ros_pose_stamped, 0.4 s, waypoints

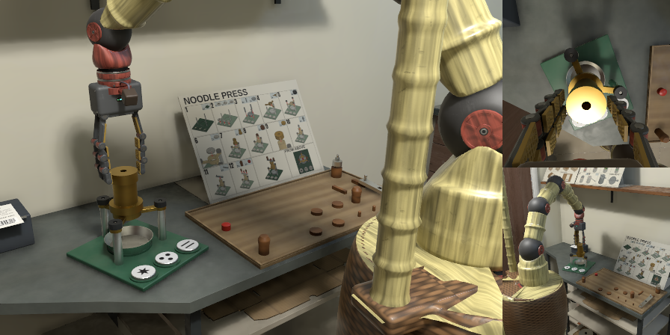R 576 396 994, -1 -1 -100, 19 -98 1, 63. Base. Camera -429 566 1372, 85 -39 -35, -41 -91 1
pose: {position: {x: 0.5760, y: 0.3965, z: 0.9944}, orientation: {x: 0.995, y: 0.097, z: -0.004, w: 0.005}}
gripper: {position: 0.0632}
base: {forward: 0.0000, left: 0.0000, turn_left: 0.000}

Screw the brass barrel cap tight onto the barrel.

pose: {position: {x: 0.5760, y: 0.3967, z: 0.9937}, orientation: {x: 0.995, y: 0.097, z: -0.005, w: 0.006}}
gripper: {position: 0.0469}
base: {forward: 0.0000, left: -0.0001, turn_left: 0.000}
